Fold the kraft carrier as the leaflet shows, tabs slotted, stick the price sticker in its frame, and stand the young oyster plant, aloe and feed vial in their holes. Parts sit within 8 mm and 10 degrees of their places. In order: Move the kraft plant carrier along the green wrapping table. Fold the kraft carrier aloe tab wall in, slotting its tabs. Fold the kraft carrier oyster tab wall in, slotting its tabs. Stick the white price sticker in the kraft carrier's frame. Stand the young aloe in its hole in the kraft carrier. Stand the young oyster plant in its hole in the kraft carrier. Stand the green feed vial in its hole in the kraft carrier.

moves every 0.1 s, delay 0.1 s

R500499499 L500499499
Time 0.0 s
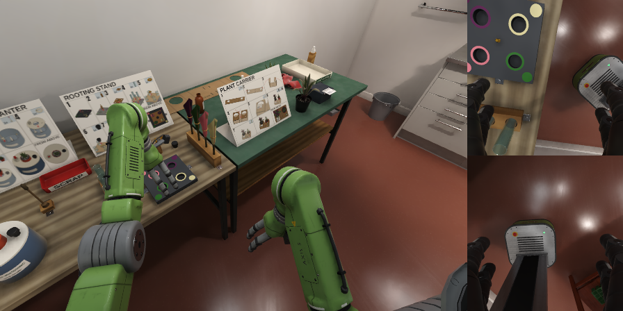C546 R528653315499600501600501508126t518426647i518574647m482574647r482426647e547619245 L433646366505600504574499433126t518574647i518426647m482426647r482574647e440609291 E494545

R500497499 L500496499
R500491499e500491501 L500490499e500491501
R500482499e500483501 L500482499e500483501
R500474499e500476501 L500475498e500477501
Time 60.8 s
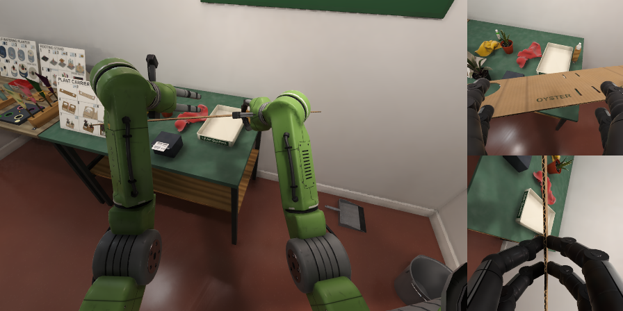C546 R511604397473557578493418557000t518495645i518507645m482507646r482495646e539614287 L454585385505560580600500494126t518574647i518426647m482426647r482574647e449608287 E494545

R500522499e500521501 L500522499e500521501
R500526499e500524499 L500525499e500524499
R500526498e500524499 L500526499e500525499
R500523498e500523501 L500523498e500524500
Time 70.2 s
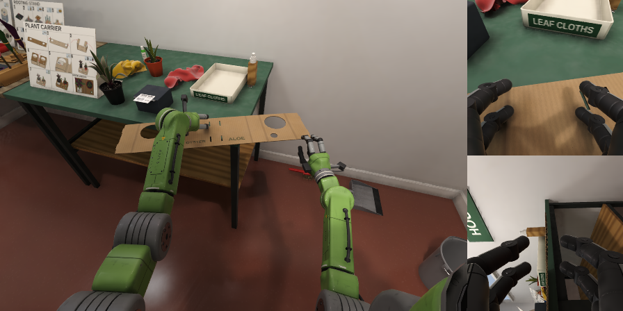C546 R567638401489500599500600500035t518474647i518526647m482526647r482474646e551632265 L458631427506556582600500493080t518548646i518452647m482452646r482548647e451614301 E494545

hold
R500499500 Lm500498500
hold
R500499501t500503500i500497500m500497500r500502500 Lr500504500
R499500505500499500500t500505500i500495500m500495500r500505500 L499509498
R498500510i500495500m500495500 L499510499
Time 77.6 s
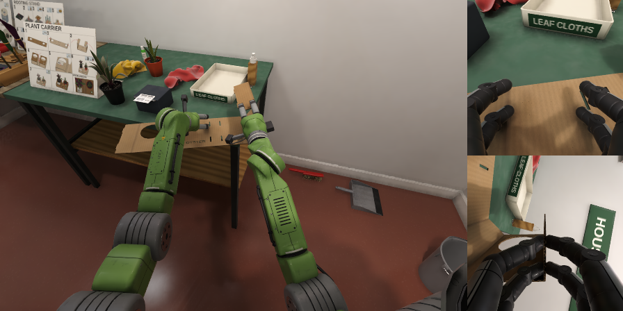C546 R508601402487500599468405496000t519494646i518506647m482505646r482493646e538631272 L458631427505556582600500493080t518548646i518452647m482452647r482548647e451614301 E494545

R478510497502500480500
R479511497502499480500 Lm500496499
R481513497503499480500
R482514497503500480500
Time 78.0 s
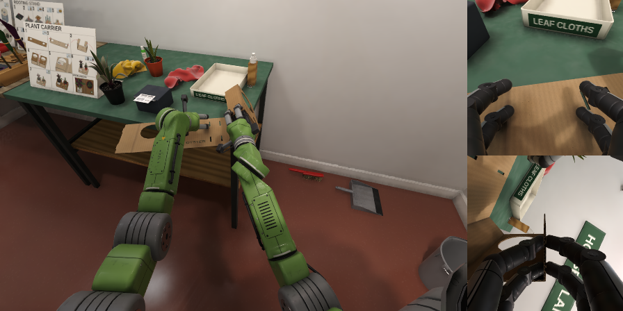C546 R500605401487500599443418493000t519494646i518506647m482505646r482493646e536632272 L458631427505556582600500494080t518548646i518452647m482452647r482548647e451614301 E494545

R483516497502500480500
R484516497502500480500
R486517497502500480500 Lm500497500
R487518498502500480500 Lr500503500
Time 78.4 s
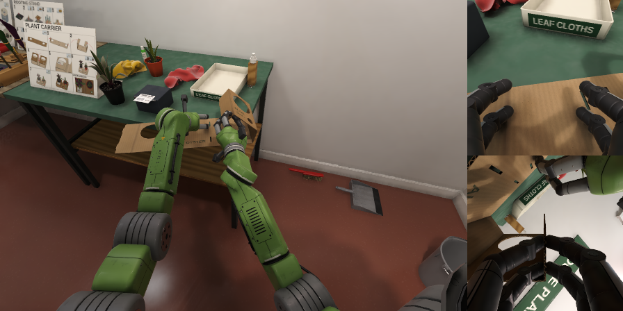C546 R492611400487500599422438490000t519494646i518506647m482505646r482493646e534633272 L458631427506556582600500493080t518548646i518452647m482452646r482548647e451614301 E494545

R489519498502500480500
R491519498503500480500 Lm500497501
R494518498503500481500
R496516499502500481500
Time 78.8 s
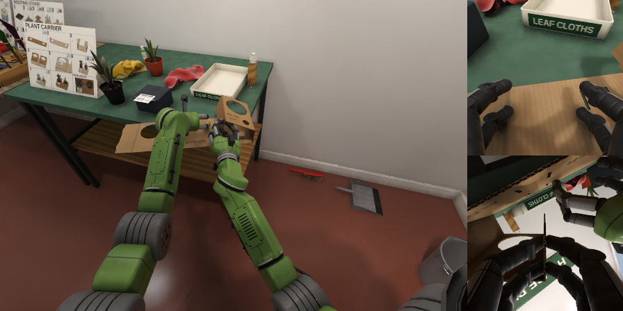C546 R488618400487500599408462488000t519494646i518506647m482505646r482493646e533635272 L458631427506556582600500493080t518548646i518452647m482452646r482548647e451614301 E494545

R498515499502500482500
R500513499502500483500
R501512500502500485500m500457467r500543463
R501512500502500486500
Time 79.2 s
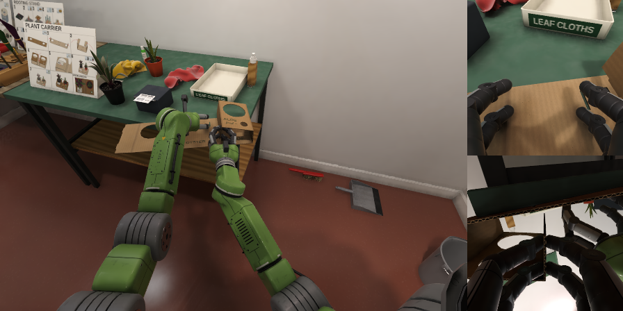C546 R487625399487500599402487487000t519494646i518506647m482505646r482493646e533636271 L458631427505556582600500494080t518548646i518452647m482452647r482549647e451614301 E494545

R501511500501500488500
R501506500501500492500 Lr500502500
R501502499
R500500499500500499500
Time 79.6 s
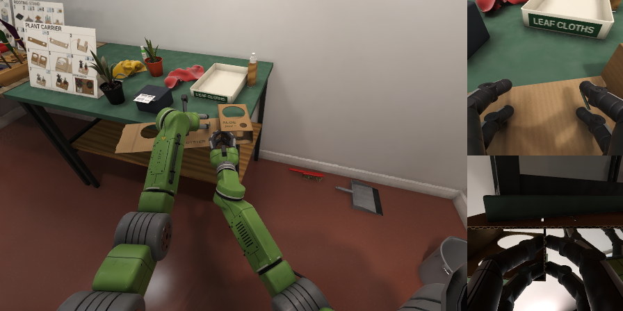C546 R487629399487500599401503487000t519494646i518506647m482505646r482493646e533637271 L458631427505556582600500494080t518548646i518452647m482452647r482548647e451614301 E494545

hold
hold
R501500500
R501501500500501499500
hold
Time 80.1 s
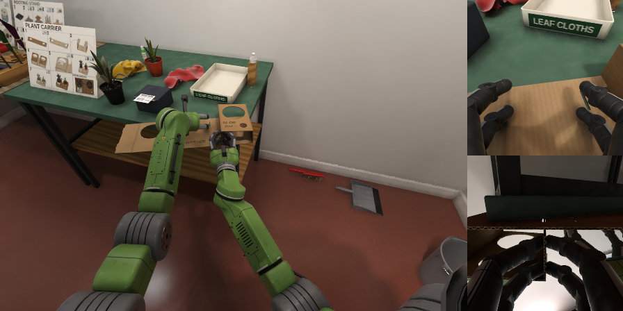C546 R487629399487500599401503487000t519494646i518506647m482505646r482494646e533637271 L458631427505556582600500494080t518548646i518452647m482452647r482548646e451614301 E494545

R500501500
R500502500
R500503500 Lm500497500
R500504500 Lr500501501
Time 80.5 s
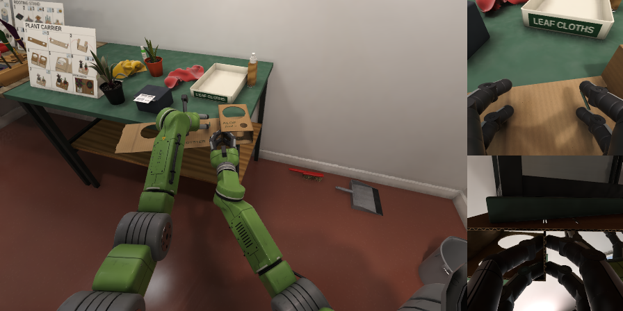C546 R487629400488500599401504488000t519494646i518506647m482505646r482494646e533637271 L458631427505556582600500494080t518548646i518452647m482452647r482548646e451614301 E494545

R500504500
R500503500
R500503499
hold
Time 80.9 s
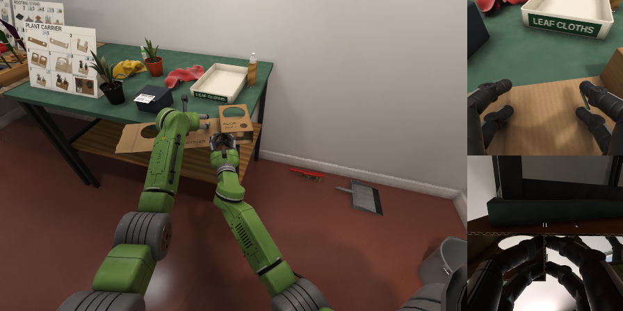C546 R487630400488500599401504488000t519494646i518506647m482505646r482493646e533638271 L458631427505556582600500494080t518548646i518452647m482452647r482548647e451614301 E494545

R500503500
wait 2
R500500500
hold
Lr500501500
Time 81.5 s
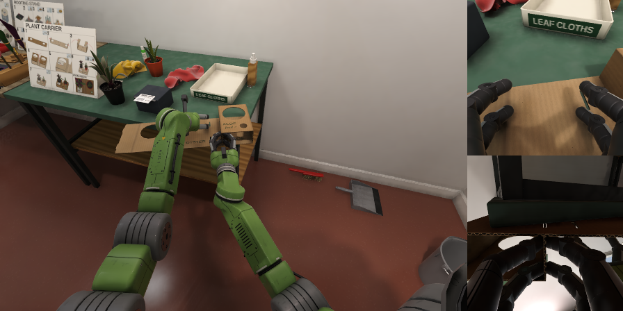C546 R487631400488500599401504488000t519494646i518506647m482505646r482494646e533638271 L458631427505556582600500493080t518548646i518452647m482452647r482548647e451614301 E494545

hold
Rt500521488i500469480m500471482r500530480
R501502500t500504499i500494498m500494498r500506498
Rt500499500i500501500m500501500r500499500
R501502500t500499500i500501500m500501500r500499500
Rt500498499i500501499m500501499r500499499
Rt500498499i500501499m500501499r500498499
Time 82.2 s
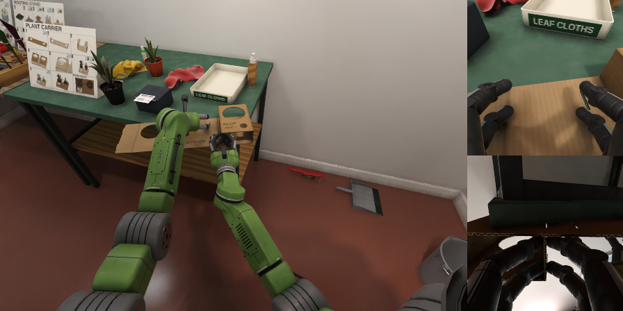C546 R487631400488500599401504488001t518492647i518509647m482508647r482491646e533638271 L458631427505556582600500494080t518548646i518452647m482452647r482548647e451614301 E494545

Rt500492500i500507499m500508499r500493500
Rt500494500i500508499m500509499 Lm500498499r500501500
Ri500508500m500507500r500495501
Rt500499500i500506500m500502500
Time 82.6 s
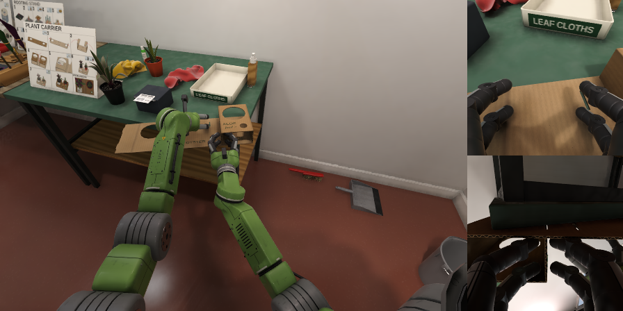C546 R488631399488500599401504488013t518485646i518515646m482515646r482485646e533638271 L458631427505556582600500494080t518548646i518452647m482451646r482548646e451614301 E494545

Lm500498500
hold
hold
R501500500i500498500 Lm500499501
Ri500497500
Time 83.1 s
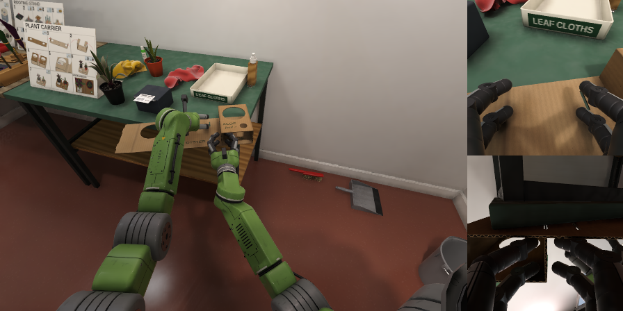C546 R488631399488500599401504488018t518485646i518519646m482516646r482485646e533638270 L458631427506556582600500493080t518548646i518452647m482451646r482548646e451614301 E494545

R501499500
R501499497 Lr500501501
R501500491
R501500485
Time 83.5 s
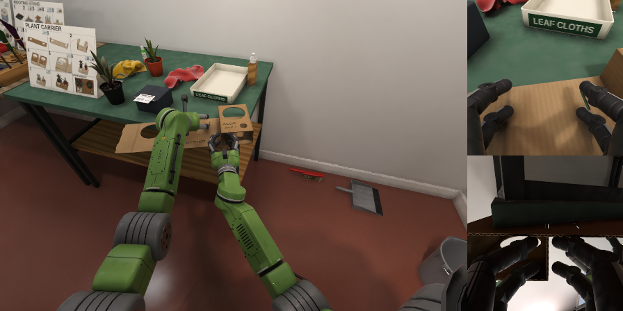C546 R488631399488500599401504488015t518485646i518516646m482516646r482485646e533638270 L458631427505556582600500494080t518548646i518452647m482452646r482548646e451614301 E494545

R502499482
R502500484
hold
R500500498 Lm500499501
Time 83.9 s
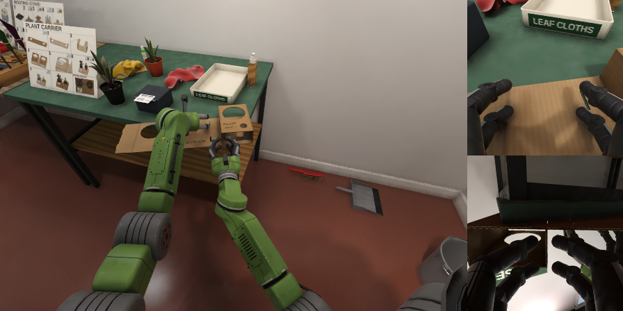C546 R489631392488500599401504488015t518485646i518516646m482516646r482485646e536639265 L458631427505556582600500494080t518548646i518452647m482452647r482548647e451614301 E494545

hold
Lr500500501
hold
Lr500500501
Lr500501500
R501501500 Lm500499500r500500499
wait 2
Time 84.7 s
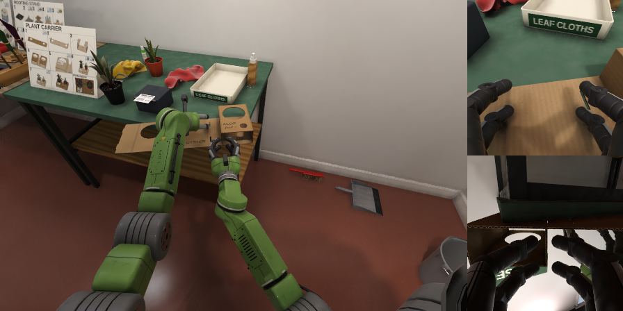C546 R489631392488500599401504488015t518485646i518516646m482516646r482485646e536639264 L458631427505556582600500494080t518548646i518452647m482452647r482548647e451614301 E494545

hold
R501494494498500512500t500494500i500505500m500505500r500495500 Lm500499500
R502488488497501524500t500489500i500510500m500511500r500489500 Lr500500501
R503486487496501530500t500484500i500515500m500516500r500484500
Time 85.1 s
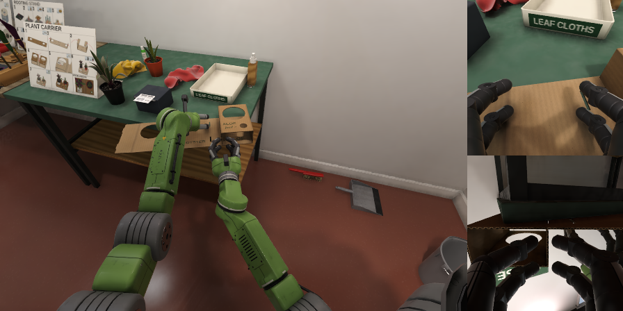C546 R489630391488500599401499488017t518484646i518517646m482516646r482484647e536639264 L458631427505556582600500494080t518548646i518452647m482452647r482548646e451614301 E494545

R504487489495501530500t500487500i500513500r500486500
R505487492494502530500
R504489495493503529500
R504489497493503529500r500499500
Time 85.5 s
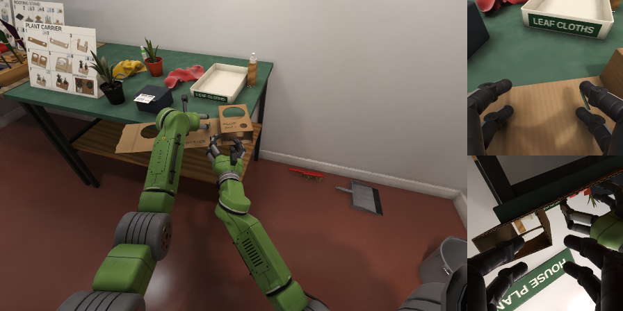C546 R491625387489502599410457491048t518467646i518531646m482531646r482468647e538640261 L458631427505556582600500494080t518548646i518452647m482452647r482548646e451614301 E494545

R504489497493503529500
R505489497493504529500
R505490498492504529500
R504489499492504529500
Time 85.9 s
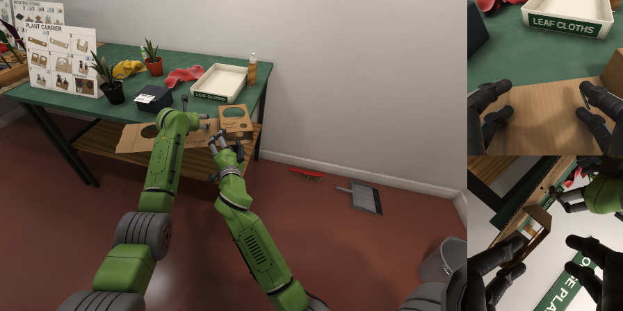C546 R493621385492509599435424501050t518467646i518533646m482532646r482467647e537639261 L458631427505556582600500494080t518548646i518452647m482452647r482548647e451614301 E494545

R504490499492504529500
R504490501492504529500
R505490503491505529500
R504490505491505528500
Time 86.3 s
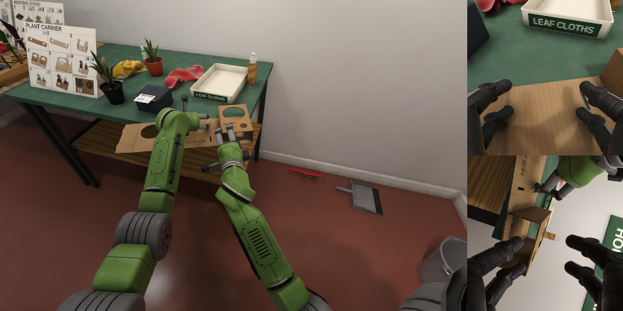C546 R495617385492517598473405514050t518467646i518533646m482532646r482467647e537637263 L458631427505556582600500494080t518548646i518452647m482452647r482548647e451614301 E494545

R503491506490506528500
R503492509490506528500 Lr500499501
R503492511489507528500 Lm500499500
R503493514488507527500 Lm500499500
